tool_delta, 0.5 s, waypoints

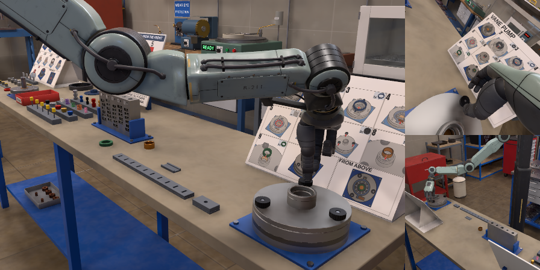R 229 333 785, 1 100 0, 34 0 94, 44, tips 19 25 148, 31 88 150, 8 89 150, -14 48 80. Base. Camera 430, 0 31 95, 100 0 0

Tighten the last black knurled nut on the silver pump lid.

R506508521500501500490t500500500m500501500r500500500
